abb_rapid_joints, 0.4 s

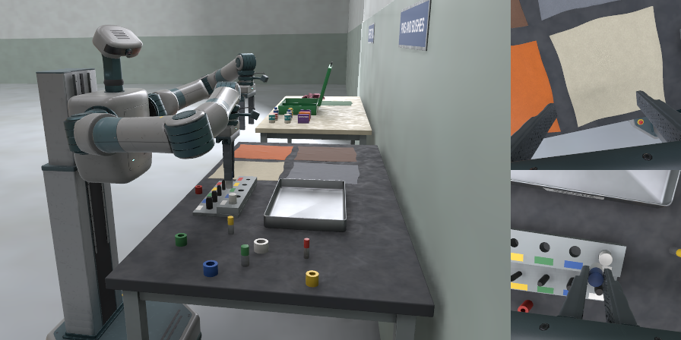R joints 96 30 -79 122 102 -99 93, 469 -95 121, -1 -1 -100, 0 -100 1, 22. L joints 111 77 -84 122 109 -110 44, 423 436 190, 0 0 -100, -9 -100 0, 128. Torso joints 563. Base. Camera 800 -1440 534, -17 95 -28, 98 18 -1
T_ROB_R: MoveAbsJ [95.7,30.3,-79.0,122.3,101.8,-99.2,93.3], vmax, fine, tool0;
T_ROB_R: g_MoveTo 22.1;
T_ROB_L: MoveAbsJ [111.0,76.7,-83.8,122.1,108.9,-109.8,43.8], vmax, fine, tool0;
T_ROB_L: g_MoveTo 128.0;
Set_torso [563.0];
Set_base [0.0,0.0,0.0];

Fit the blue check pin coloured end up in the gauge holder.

T_ROB_R: MoveAbsJ [93.5,24.2,-81.2,117.9,97.5,-97.5,94.3], vmax, fine, tool0;
T_ROB_R: g_MoveTo 0.0;
T_ROB_L: MoveAbsJ [111.0,76.7,-83.7,122.2,109.0,-109.8,43.9], vmax, fine, tool0;
Set_base [0.1,-0.1,0.0];
